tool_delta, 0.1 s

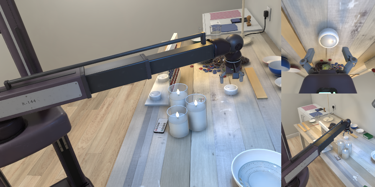R 319 549 973, 1 99 17, -99 0 12, 70. Camera 600, -8 48 87, 99 17 0

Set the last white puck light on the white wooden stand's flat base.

R501500502
